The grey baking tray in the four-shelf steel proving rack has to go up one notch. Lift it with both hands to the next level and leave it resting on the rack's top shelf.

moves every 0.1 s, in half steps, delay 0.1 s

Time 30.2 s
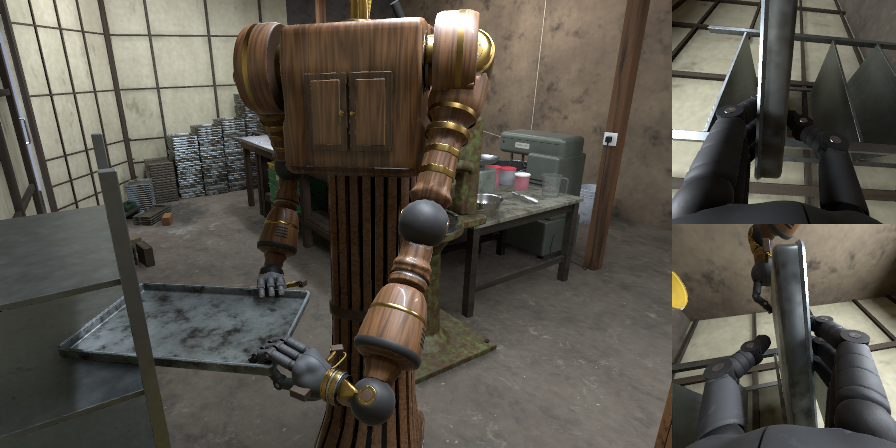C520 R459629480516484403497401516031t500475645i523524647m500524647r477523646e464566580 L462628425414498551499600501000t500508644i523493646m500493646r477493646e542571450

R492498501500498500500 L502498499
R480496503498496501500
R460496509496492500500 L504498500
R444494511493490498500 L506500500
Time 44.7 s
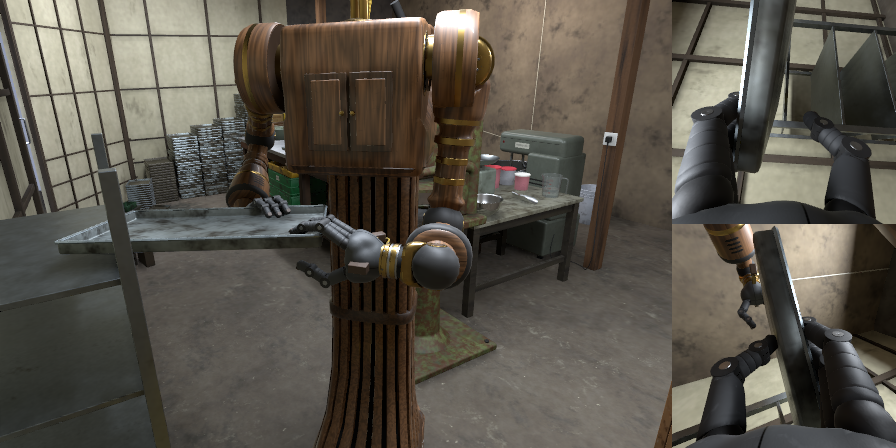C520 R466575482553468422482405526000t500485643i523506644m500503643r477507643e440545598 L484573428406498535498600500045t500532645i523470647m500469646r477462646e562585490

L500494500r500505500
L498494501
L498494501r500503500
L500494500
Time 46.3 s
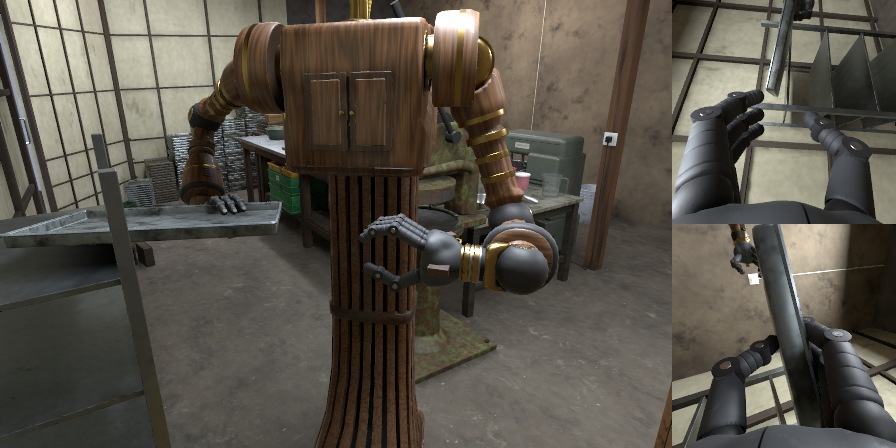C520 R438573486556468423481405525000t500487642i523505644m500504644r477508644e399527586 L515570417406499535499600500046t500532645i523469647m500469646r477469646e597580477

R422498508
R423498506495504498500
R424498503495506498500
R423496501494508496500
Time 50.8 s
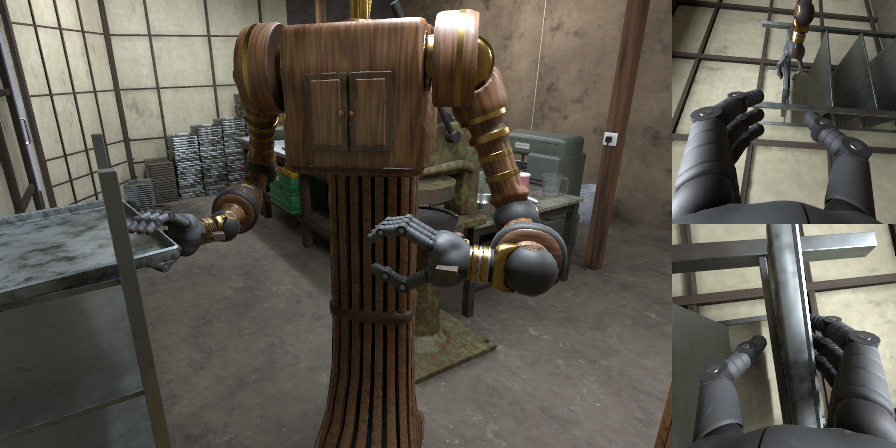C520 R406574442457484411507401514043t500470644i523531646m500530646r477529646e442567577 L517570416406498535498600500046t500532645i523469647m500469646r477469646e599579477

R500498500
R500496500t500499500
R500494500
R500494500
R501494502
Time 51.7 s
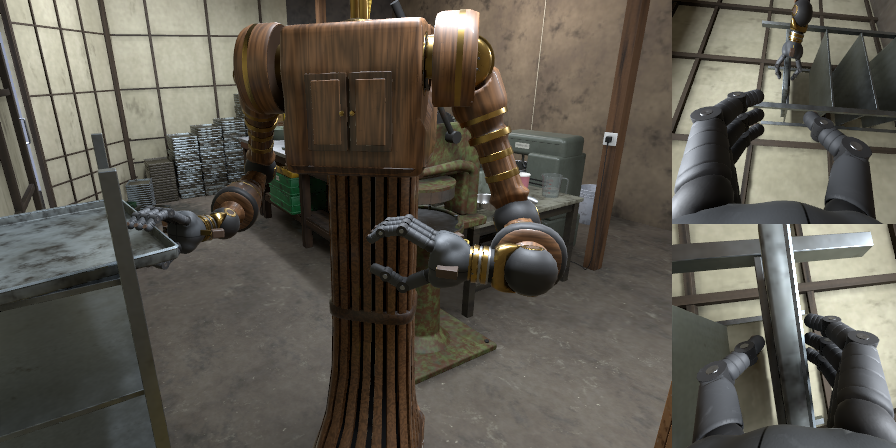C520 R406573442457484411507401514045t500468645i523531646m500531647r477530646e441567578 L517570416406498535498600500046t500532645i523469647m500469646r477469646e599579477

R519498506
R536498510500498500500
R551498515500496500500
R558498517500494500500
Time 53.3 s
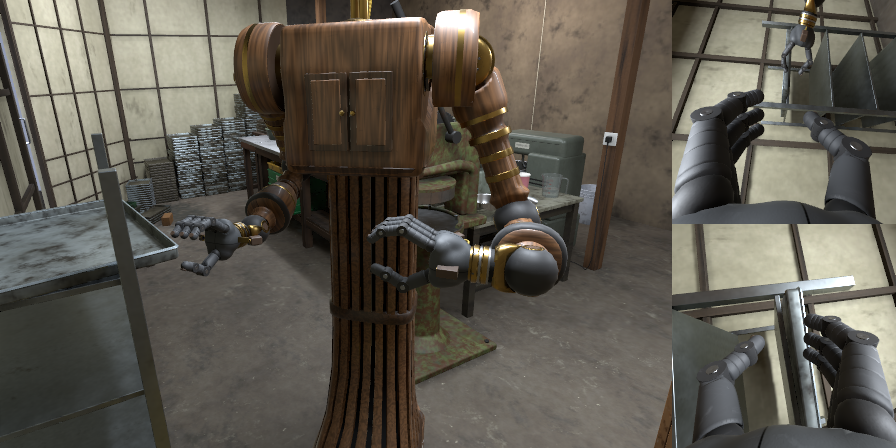C520 R425580447461484409507401515045t500468645i523531646m500531647r477530646e469566579 L517570416406498535498600500046t500532645i523469647m500469646r477469646e599579477

R472500487
R465500486
R462500485
R459500483r500501500
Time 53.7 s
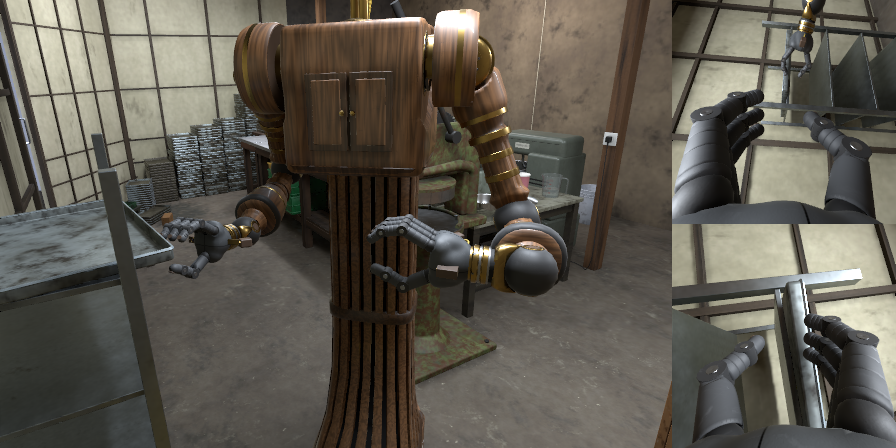C520 R419580445461484409506401515045t500468645i523531646m500531647r477530646e460568578 L517570416406498535498600500046t500532645i523469647m500469646r477469646e599579477

R459500483
R459500483
R459498483
R461500483
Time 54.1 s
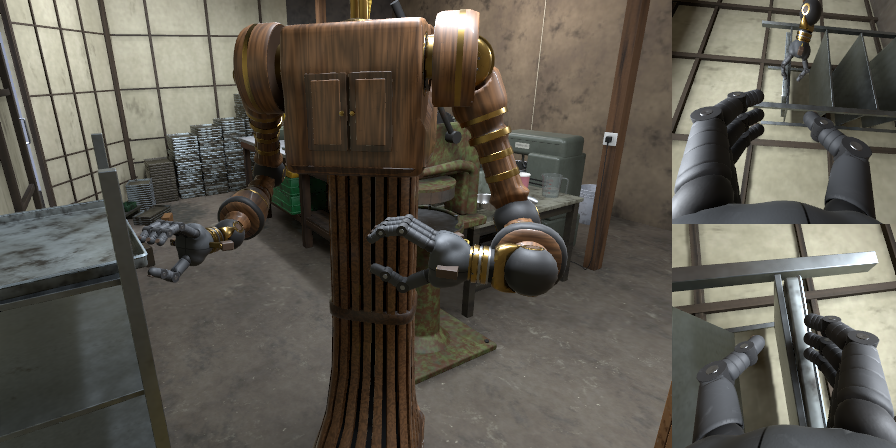C520 R410580441461484409507401515045t500468645i523531646m500531647r477531646e447569576 L517570416406498535498600500046t500532645i523469647m500469646r477469646e599579477

R464500484
R472500489
R483500494
hold
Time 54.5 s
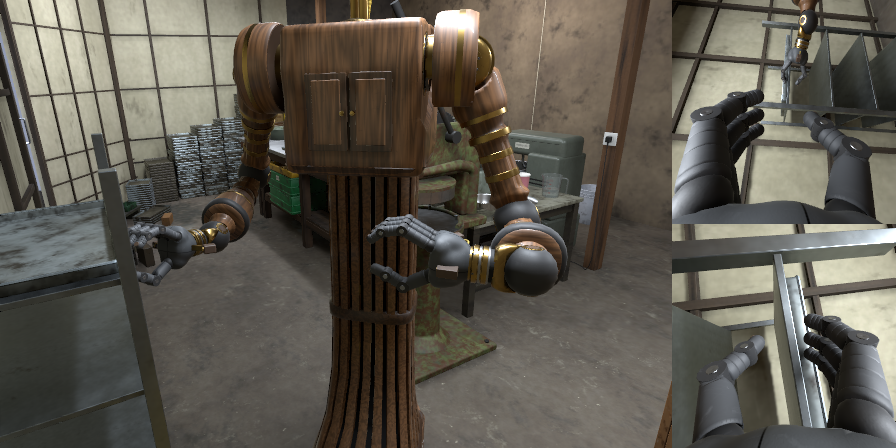C520 R402580437461484409506401515045t500468645i523531646m500531647r477531646e437569573 L517570416406498535498600500046t500532645i523469647m500469646r477469646e599579477

hold
R500500500r500499501
hold
Rr500499500
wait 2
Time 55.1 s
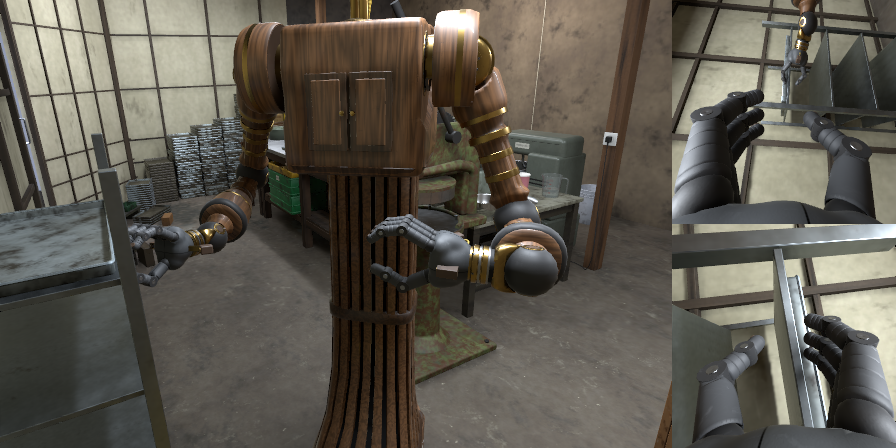C520 R401580437461484409506401515045t500468645i523531646m500531647r477531647e436569572 L517570416406498535498600500046t500532645i523469647m500469646r477469646e599579477

R507498508
R518498519
R531500535
R542500548
R549498556
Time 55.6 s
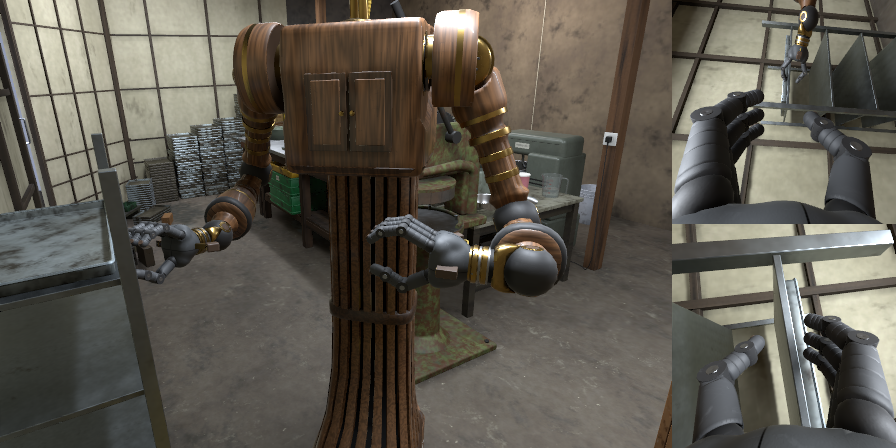C520 R405580441461484409506401515045t500468645i523531646m500531647r477531647e439568576 L517570416406498535498600500046t500532645i523469647m500469646r477469646e599579477

R549498556
R547498555
R543500552
R534500538
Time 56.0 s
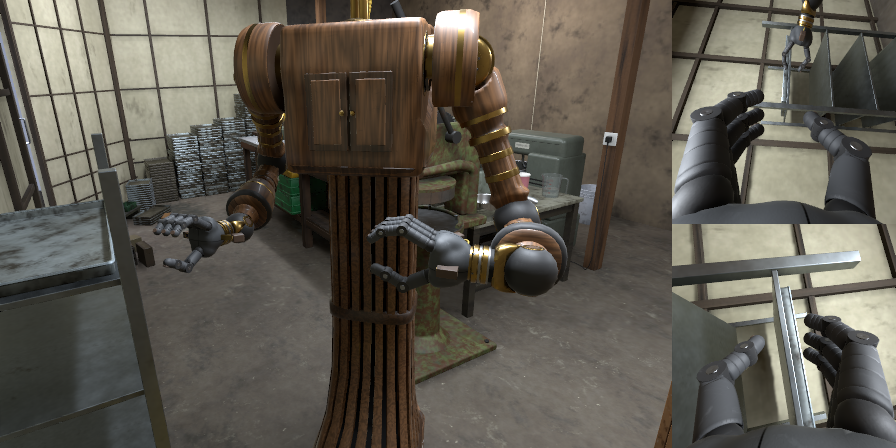C520 R416580454461484409506401515045t500468645i523531646m500531647r477531647e452561586 L517570416406498535498600500046t500532645i523469647m500469646r477469646e599579477

R521498522
R508500510
hold
R500500500
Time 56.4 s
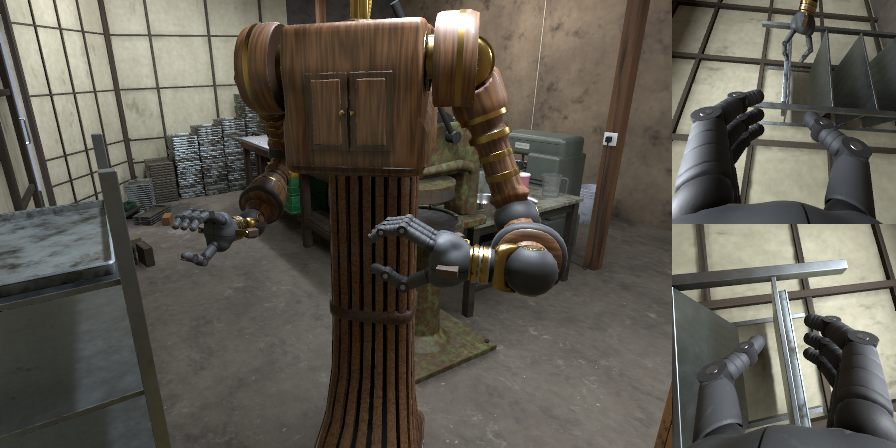C520 R421580460461484409506401515045t500468645i523531646m500531647r477531647e459557590 L517570416406498535498600500046t500532645i523469647m500469646r477469646e599579477

hold
hold
hold
hold
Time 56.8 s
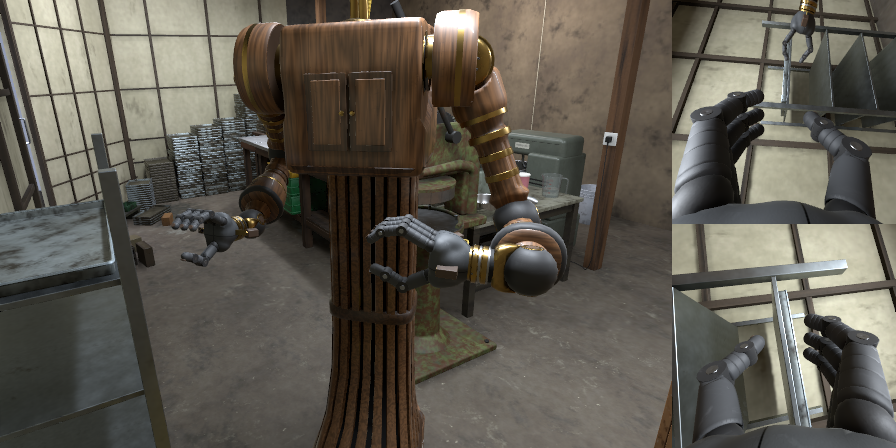C520 R421580460461484409506401515045t500468645i523531646m500531647r477531647e459557590 L517570416406498535498600500046t500532645i523469647m500469646r477469646e599579477

hold
hold
hold
hold
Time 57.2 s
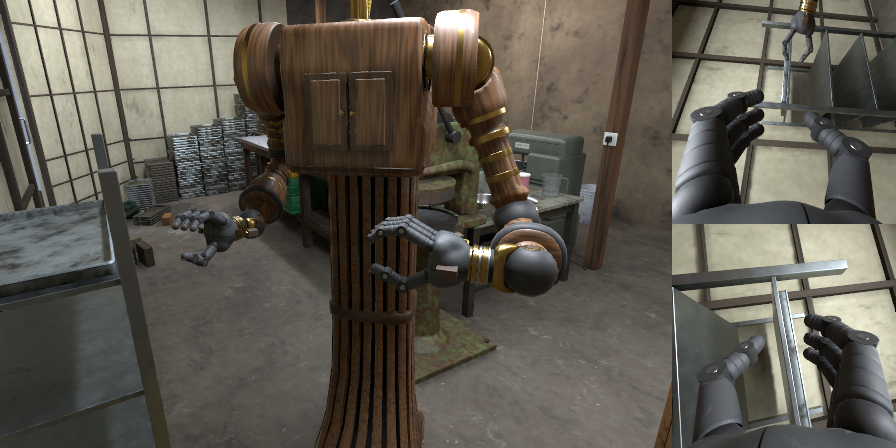C520 R421580460461484409506401515045t500468645i523531646m500531647r477531647e459557590 L517570416406498535498600500046t500532645i523469647m500469646r477469646e599579477

hold
hold
hold
hold
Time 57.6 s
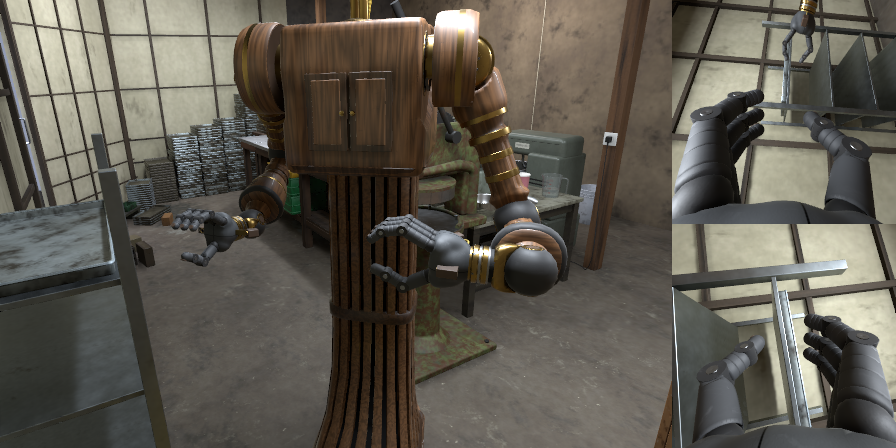C520 R421580460461484409506401515045t500468645i523531646m500531647r477531647e459557590 L517570416406498535498600500046t500532645i523469647m500469646r477469646e599579477

hold
hold
hold
hold
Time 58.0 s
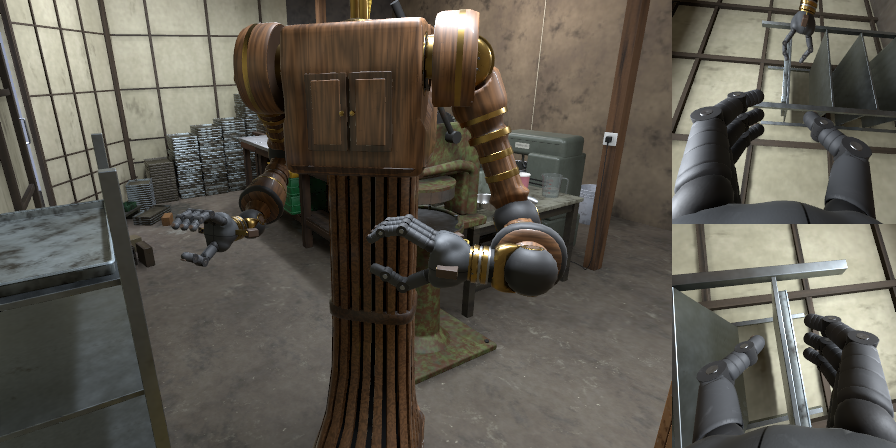C520 R421580459461484409506401515045t500468645i523531646m500531647r477531647e459557590 L517570416406498535498600500046t500532645i523469647m500469646r477469646e599579477

done
